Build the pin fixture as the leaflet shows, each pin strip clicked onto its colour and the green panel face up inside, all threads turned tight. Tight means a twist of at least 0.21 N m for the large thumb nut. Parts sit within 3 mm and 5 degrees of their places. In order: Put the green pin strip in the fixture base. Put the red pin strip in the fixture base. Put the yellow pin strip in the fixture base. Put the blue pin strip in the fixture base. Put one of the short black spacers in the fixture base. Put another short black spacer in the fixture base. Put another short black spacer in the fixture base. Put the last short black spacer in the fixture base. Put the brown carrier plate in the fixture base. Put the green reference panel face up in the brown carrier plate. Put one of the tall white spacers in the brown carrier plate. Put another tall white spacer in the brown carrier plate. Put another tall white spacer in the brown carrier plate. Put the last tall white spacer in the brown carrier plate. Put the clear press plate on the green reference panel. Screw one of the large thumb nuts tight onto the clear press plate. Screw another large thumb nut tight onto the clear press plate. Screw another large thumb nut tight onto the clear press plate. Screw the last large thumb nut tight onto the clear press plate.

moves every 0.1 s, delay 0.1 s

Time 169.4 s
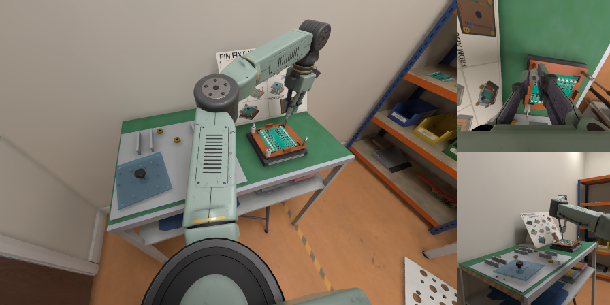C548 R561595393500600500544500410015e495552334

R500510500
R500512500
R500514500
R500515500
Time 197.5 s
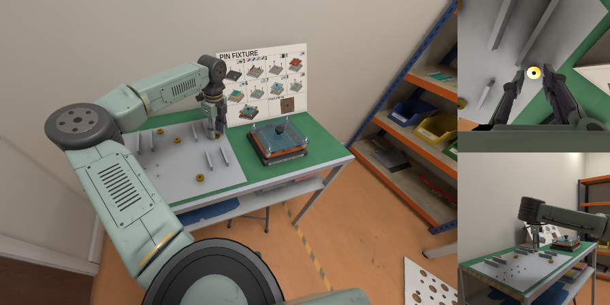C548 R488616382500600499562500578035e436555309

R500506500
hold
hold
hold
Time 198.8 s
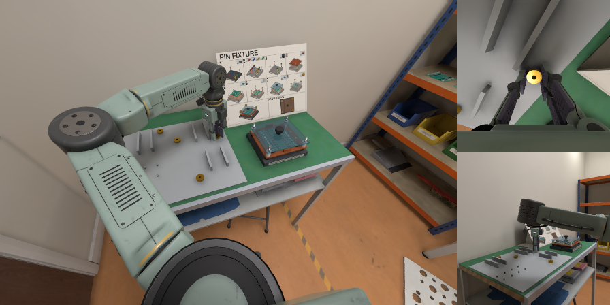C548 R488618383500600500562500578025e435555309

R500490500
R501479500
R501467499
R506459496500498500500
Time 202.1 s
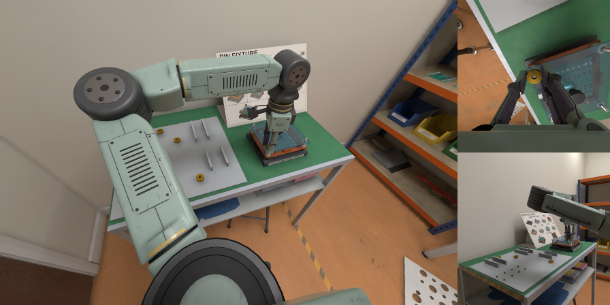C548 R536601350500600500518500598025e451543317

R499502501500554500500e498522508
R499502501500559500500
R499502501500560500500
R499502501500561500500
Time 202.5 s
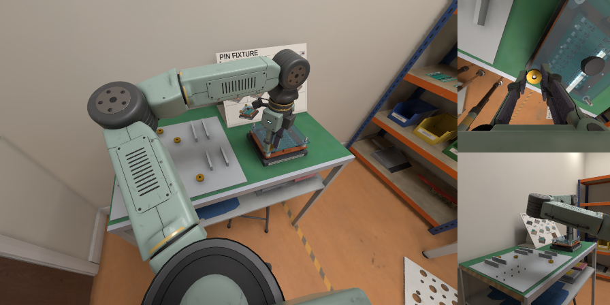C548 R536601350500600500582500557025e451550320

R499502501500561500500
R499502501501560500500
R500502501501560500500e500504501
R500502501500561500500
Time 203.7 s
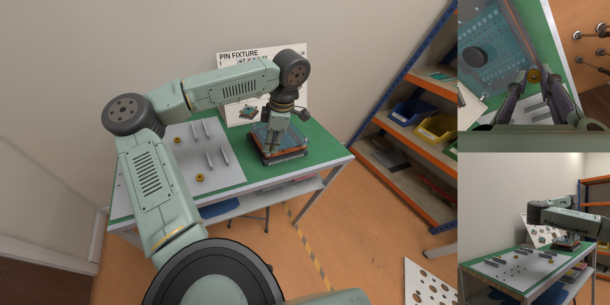C548 R536601350500600500464500407025e452555322

R500502499500560500500e499499499
R500502499500561500500e499498499
R499502499500561500500
R499502499500561500500e499502500
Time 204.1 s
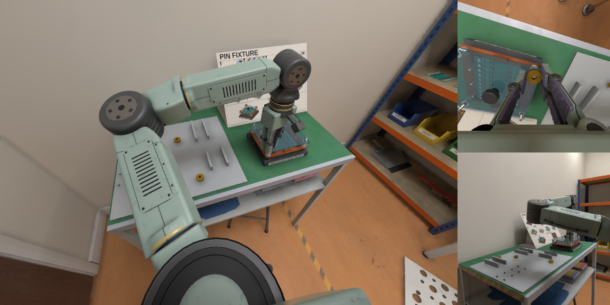C548 R536601350500600500406500465025e451555322

R499502499500561500500e499500499
R499502499500561500500e499502500
R499502499500562500500e498497498
R499502499500561500500
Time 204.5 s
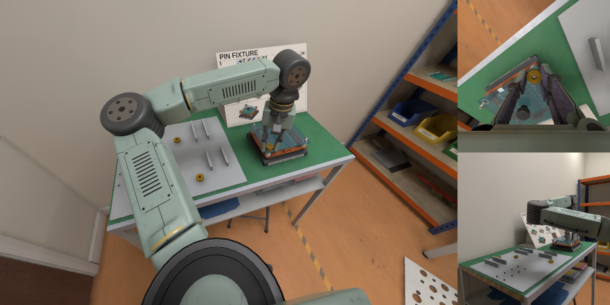C548 R536601350500600500412500548025e451555322

R499502500500556500500
R499502500500537500500
R499502500500516500500
hold
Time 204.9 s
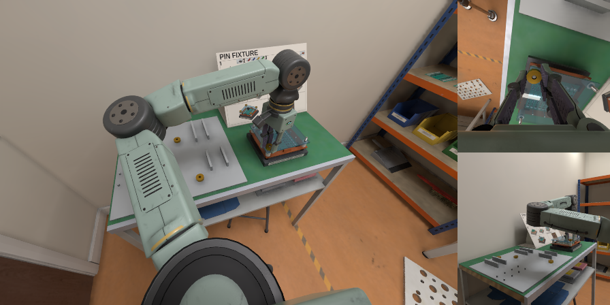C548 R536601350500600500449500586025e451558323

hold
R499502500500492500510
R499502501500480500508
R499502501500463500500
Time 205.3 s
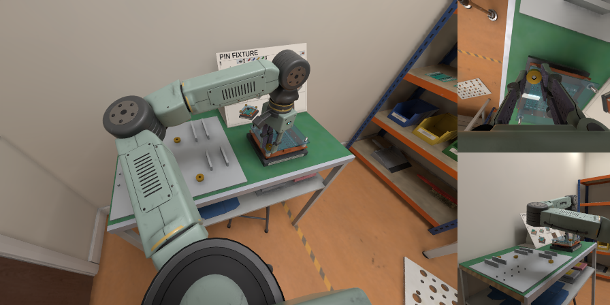C548 R536601350500600500438500579031e451557322

R500500500500449500500
R500499500500441500500e499479493
R500499500500440500500
R500499500500439500500
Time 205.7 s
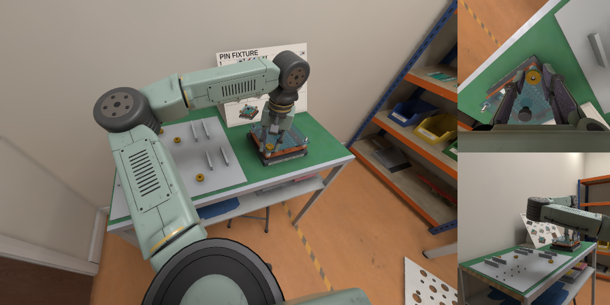C548 R536601350500600500401500513033e451550320

R500499500500439500500
R500499500500438500500e500490496
R500500500500439499500e500496498
R500500500500439499500e499504501
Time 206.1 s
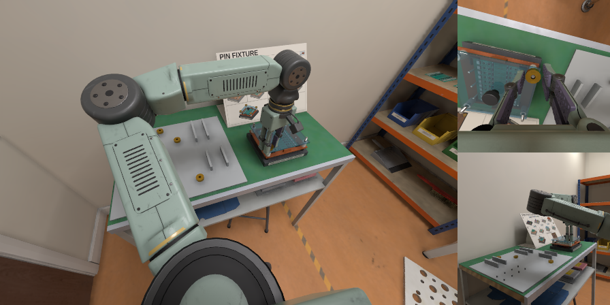C548 R536601350500600500427500432033e451545318

R500500500500440500500e500500500
R501500500500439500500e501499500
R500499500500439500500e500499500
R500499500500439500500e499501500
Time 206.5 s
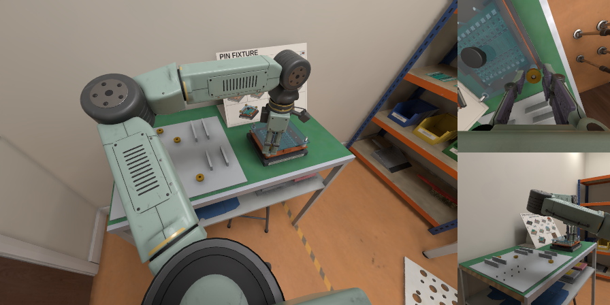C548 R536601350500600500503500400033e451545318

R500500500500438500500e499503501
R500500500500439500500
R500499500500440500500e499500500
R500499500500439500500e499501500
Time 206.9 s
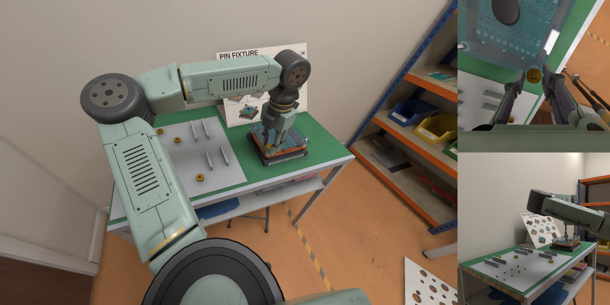C548 R536601350499600500579501439033e451544318

R500500500500439499500e499505501
R500500500500438500500
R500500500500440500500e500502501
R500500500500439500500
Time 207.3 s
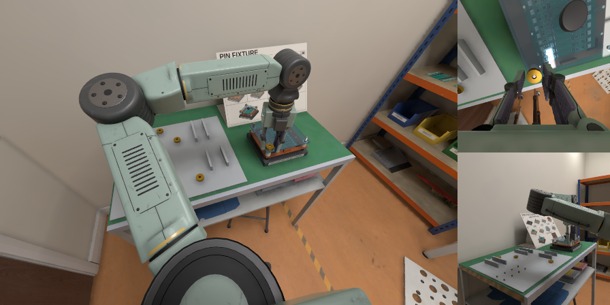C548 R536600350500600500598500520033e451544318

R500500500500438499500e499506502
R500499500500438500500e500499500
R500500500499439500500
R500500500499439500500e501495498
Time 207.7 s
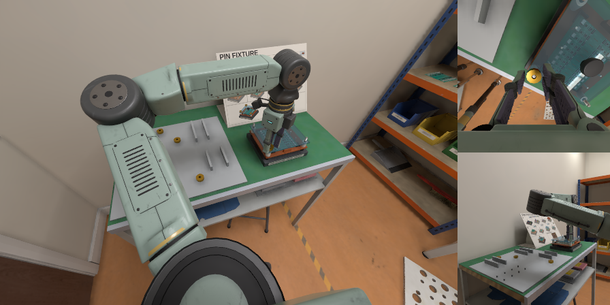C548 R536601350500600500548500588033e452543317

R500499500500443500500e500498499
R500500500500462500500
R500500500500485500500
R500500500500497500500
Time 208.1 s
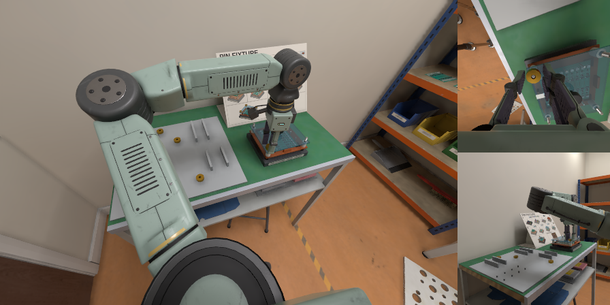C548 R536601350500600500495500600033e452542317

hold
R500500500
hold
hold
R500500500500503500490
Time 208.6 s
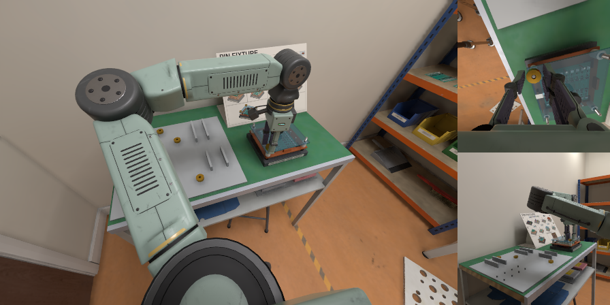C548 R536601350500600500495500600033e452542317

R500500500500508500500
R500500500500519500500
R500500500500531500500
R499500500500545500494
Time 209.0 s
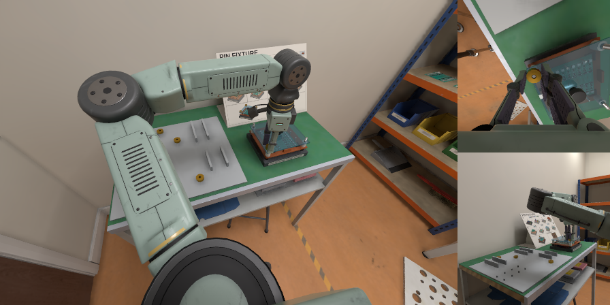C548 R536601350500600500521500598026e451544318

R499500500500553500500e500521508
R499500500500558500500
R500500500500559500500
R500500500500559500500
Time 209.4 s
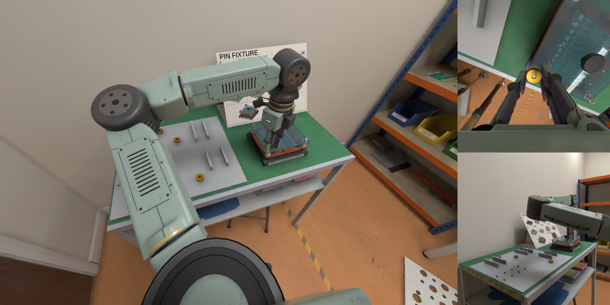C548 R536600350500600500584500554026e451552321

R500500500500559500500e500509503
R500500500500559500500e499502500
R500500500500560500500
R500500500500561500500e499501500
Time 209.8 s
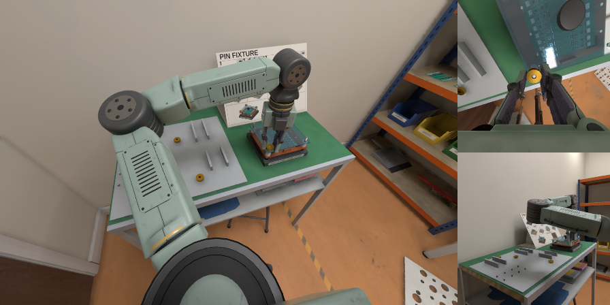C548 R536600350500600500597500474026e451555322

R500500500500560500500e500499500
R500500500500558500500e499501500
R499500500500559500500e498497498
R499500500500561500500
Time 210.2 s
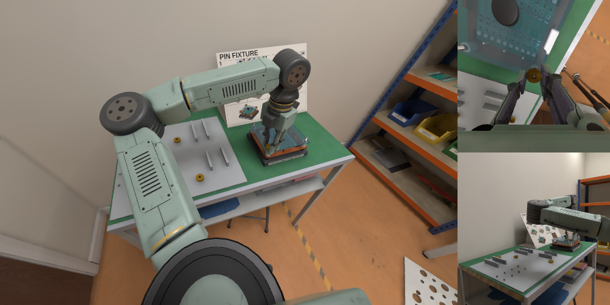C548 R536600350500600500544500410026e451555322

R499500499500559500500e499498499
R500500499500560500500e499498499
R499500499500559500500
R499500500500560500500e500501500
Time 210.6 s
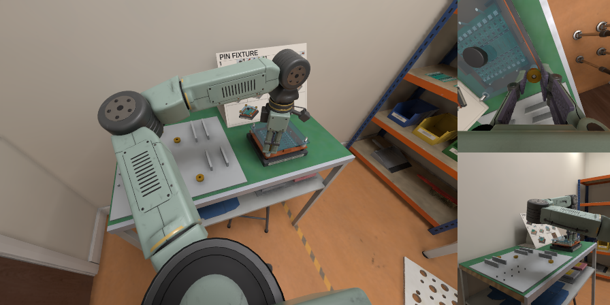C548 R536601350500600500463500407026e451555322

R499500500500560500500e501499500
R499500499501560500500e500501500
R499500499501560500500e498497498
R499500500500559500500
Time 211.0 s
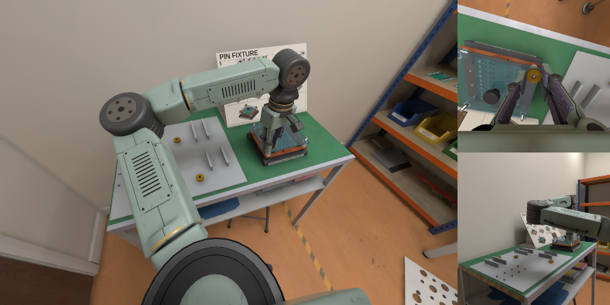C548 R536601350500600500406500466026e451555322

R499500500500560501500e500502501
R499500500500559501500e500497499
R499500500500559500500
R499500500500558500500
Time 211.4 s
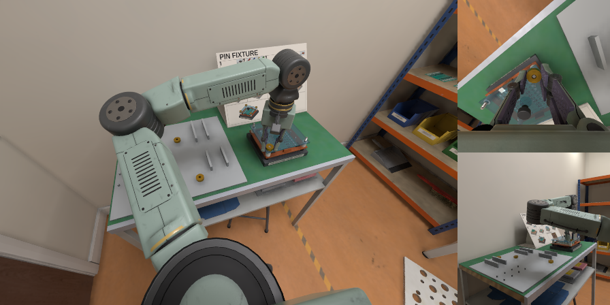C548 R536600350500600500412500548026e451555322

R499500500501556500500
R499500500501536500500
hold
R499500500500503501500
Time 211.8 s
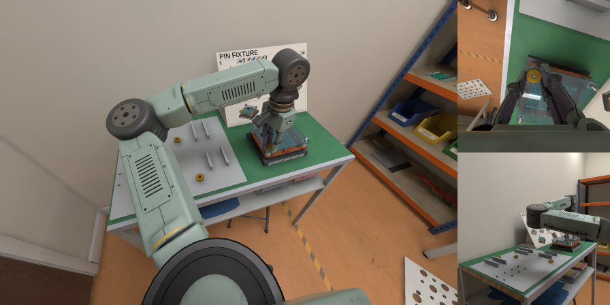C548 R536600350501600500449500586026e452560323

hold
hold
R499500500500490500510
R499500500500479500508
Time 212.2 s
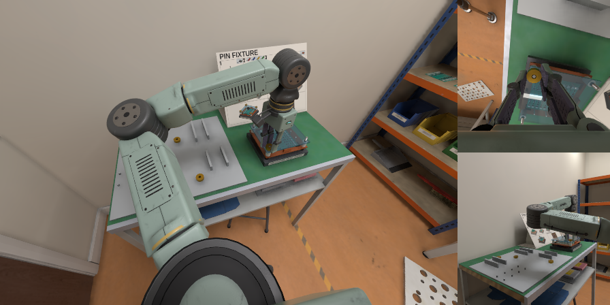C548 R536600350500600500446500584026e452559323

R499500500500462500500
R500500500500448500500
R500500500500441500500e500479494
R500500500500440500500
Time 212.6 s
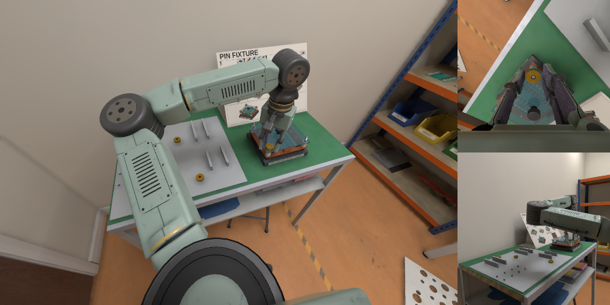C548 R536601350500600500405500533034e451554321

R500500500500440500500
R500500500500440500500
R500500500499439500500
R500500500500439500500e500493497
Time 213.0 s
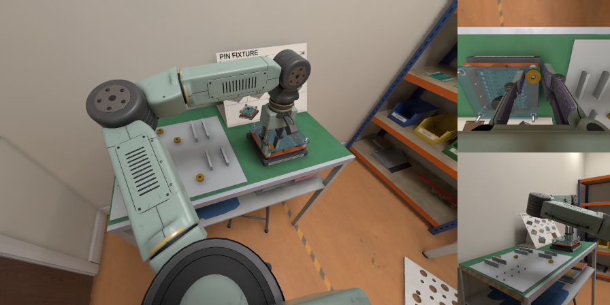C548 R536601350500600500414500449034e451546319

R500500500500440500500
R500500500500440499500e499499499
R500499501500439500500e499500500
R500500500500438500500e500500500
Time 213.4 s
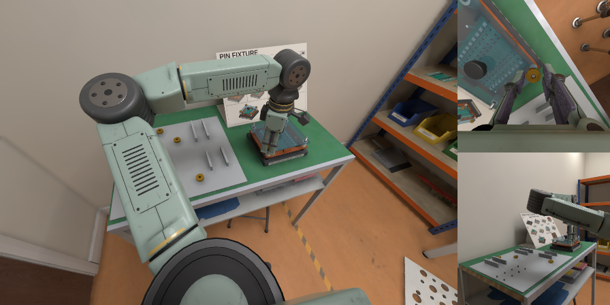C548 R536601350500600500482500402034e451545318

R500500500500439500500e500501500
R500500500500439500500e499501500
R500500500500439500500e499503501
R500500500500440500500
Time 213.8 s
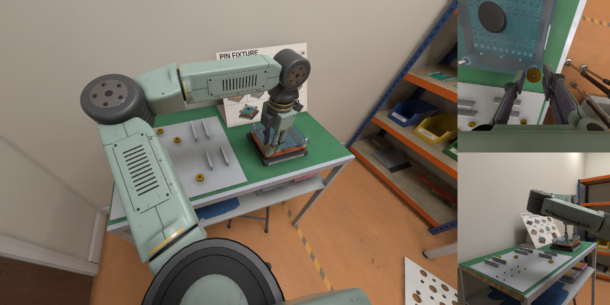C548 R536601350500600500564500423034e451545318

R500500500500440500500e499501500
R500500500500439500500e500499500
R500501500500438500500e499506502
R500500500500438500500e499499499
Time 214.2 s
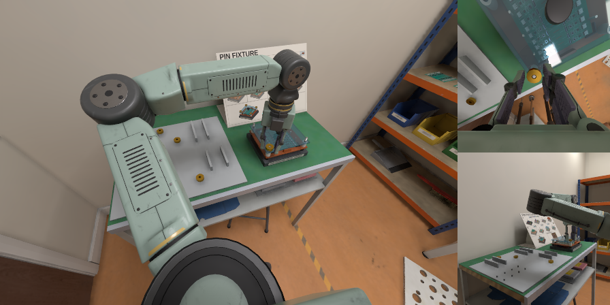C548 R536601350500600500600500498034e451545318

R500500500500438500500e500505502
R500499500500438500500
R500500500500439500500e500502501
R500500500500439500500e500500500
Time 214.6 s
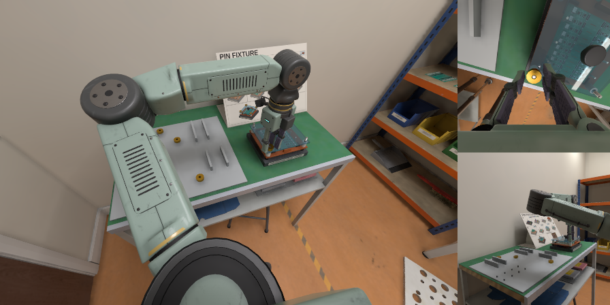C548 R536601350500600500566500575034e451544318

R501501500500439499500
R500500500500443500500
R500499500500463500500
R500500500500484500500
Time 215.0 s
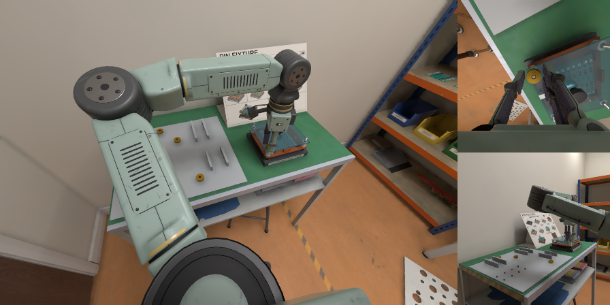C548 R536601350500600500497500600034e452539316

hold
hold
R500500500499504500489
R500500500499508500500
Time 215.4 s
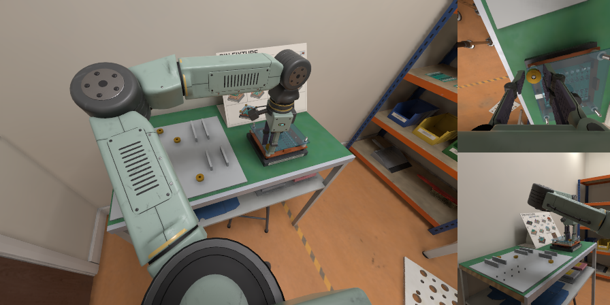C548 R536601350500600500496500600032e452539316

R500500500500519500500
R500500500501531500500e497514505
R500500500500545500500
R500500500500554500495
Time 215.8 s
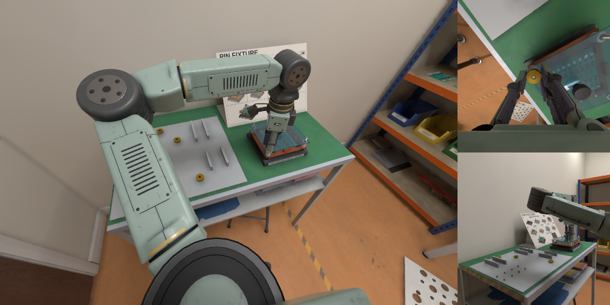C548 R536601350500600500536500593026e451544318

R500500500500559500500
R500500500500560500500
R500500500500560500500e499521507
R499500499500559500500
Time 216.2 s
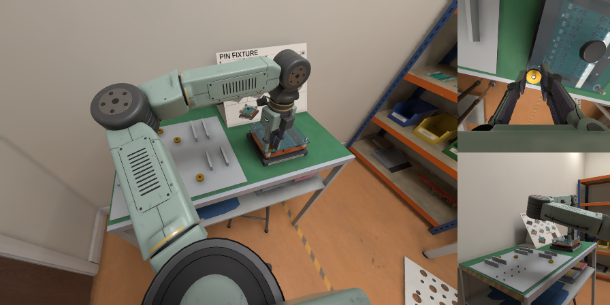C548 R536601350500600500593500536025e451552321

R499500499500560500500e499512503
R499500499500560500500e500501500
R499500499500560500500
R499500499500560500500e500497499
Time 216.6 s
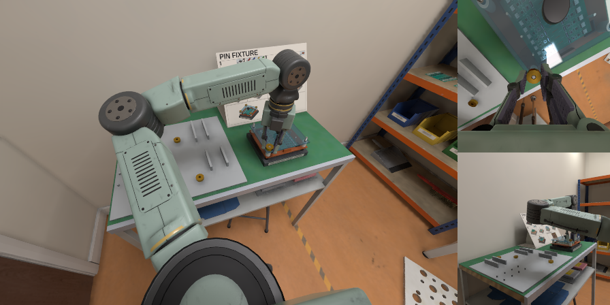C548 R536601350500600500589500454025e451555322

R499500500500560500500e499498499
R499500500500560500500
R499500500500560500500e500498499
R499500500500560500500
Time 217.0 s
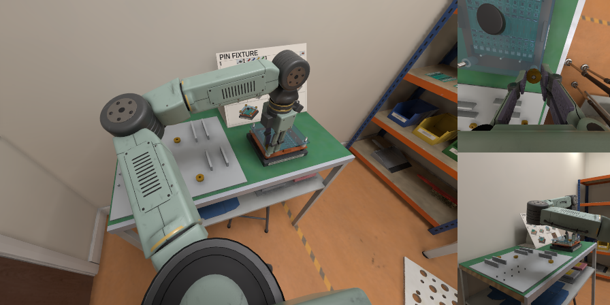C548 R536601350500600500524500403025e451555322

R499500500500559500500e500497499
R499500500500559500500e500496499
R499500500501559500500
R499500500501560500500e500501500
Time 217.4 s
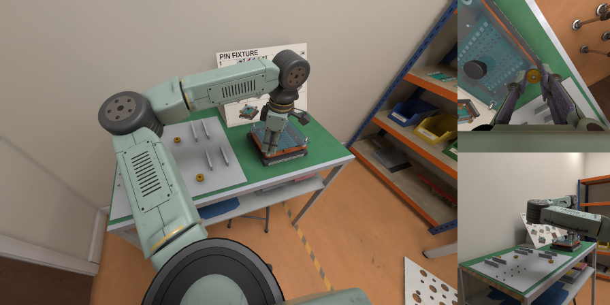C548 R536601350500600500445500417025e451555322

R499500500501561500500e500498499
R499500500501560500500
R499500501501560500500e500497499
R499500501500559500500
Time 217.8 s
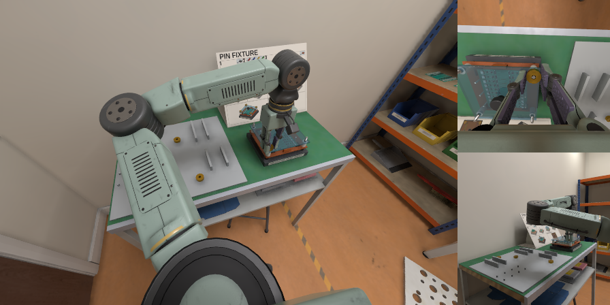C548 R536601350500600500401500486026e451555322

R499500501500560500500e500503501
R499500501501559500500e500496499
R499500500501559500500
R500500500501556500500
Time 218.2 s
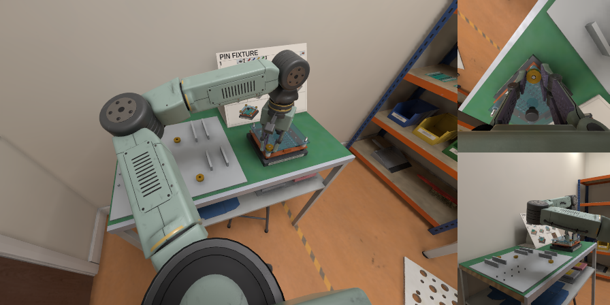C548 R536601350500600500424500566026e451556322

R500500500500536500500
hold
hold
hold
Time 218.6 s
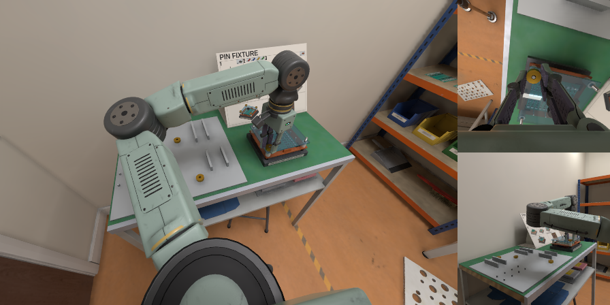C548 R536601350500600500449500586025e451558323

R500500500500491500510
R500500500500480500508
R500500500500463500500
R500500500500449500500e499482494
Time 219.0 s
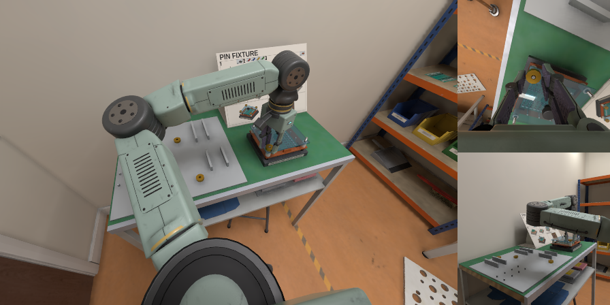C548 R536601350500600500427500569034e451556322

R500500500500441500500
R500500500500439500500
R500499500500439500500
R500500500500438500500
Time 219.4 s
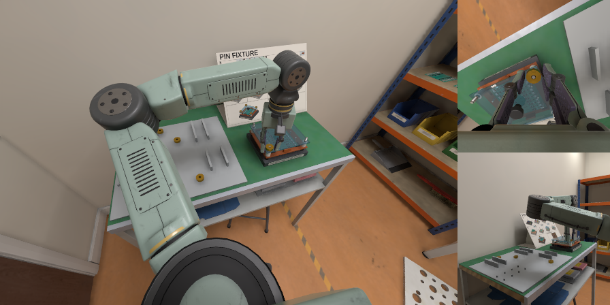C548 R536601350500600500400500491034e451548319

R500500500500438500500e500490496
R500500500500438499500e499496498
R500500500500440499500e500503501
R500500500500439500500e500500500
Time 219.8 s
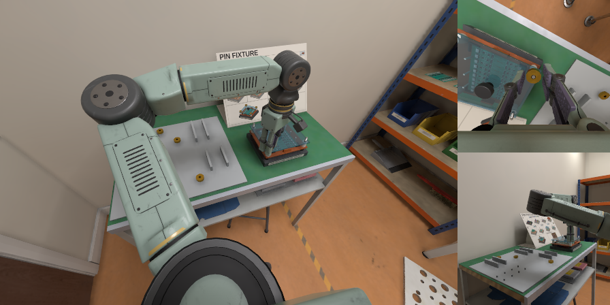C548 R536601350500600500443500418034e451545318

R500500500499439500500e500500500
R500499500500439500500e500500500
R500500500500439500500e499502500
R500500500500438500500e499502500
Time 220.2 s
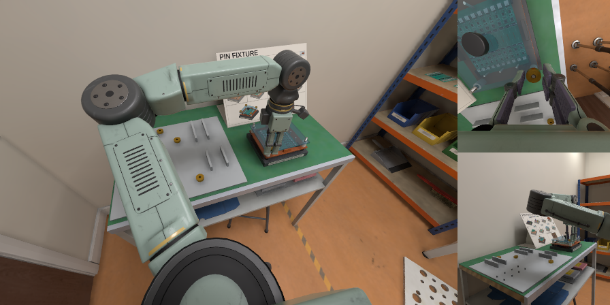C548 R536601350500600500525500403034e451545318

R500500500500439500500e499496498
R500500500500439500500e499500500
R500500500500439500500e500500500
R500500501500439500500e499504501
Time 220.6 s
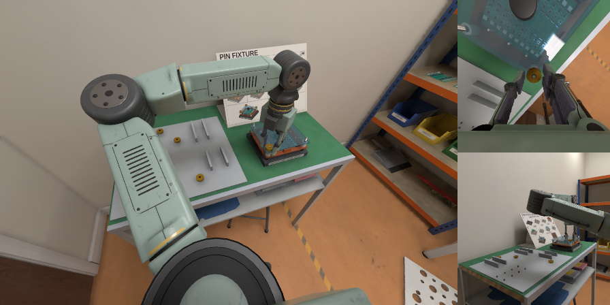C548 R536601350500600500591500458034e451545318

R500500500500440500500
R500500500500440500500e500502501
R500500500500438500500e500499500
R500500500500440499500e500505502
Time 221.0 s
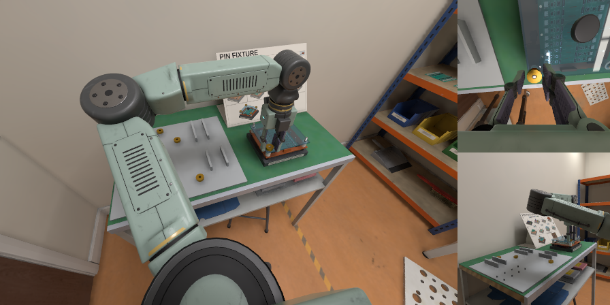C548 R536601350500600500591500540034e451545318

R500500500500438500500e500498499
R500500500499439500500
R500500500499438500500e502488496
R500499500500443500500e500497499
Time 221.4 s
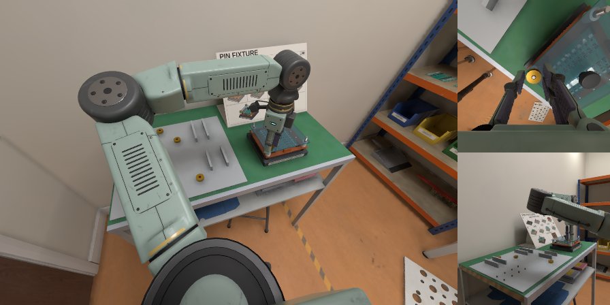C548 R536601350500600500527500596034e452542317

R500500500500464500500
R500501500500485500500
hold
R500500500500500500500
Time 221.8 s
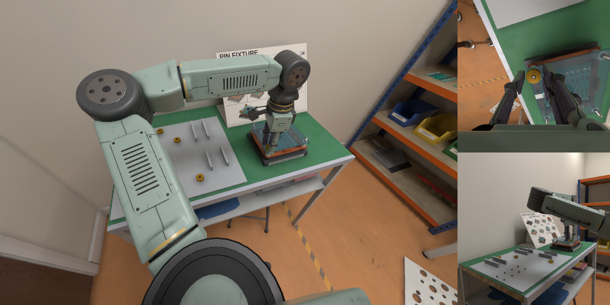C548 R536601350500600500495500600034e452542317

R500500500500500500489
R500500500500503500500
R500500500500508500500
R500500500500519500500
R500500501500531500500
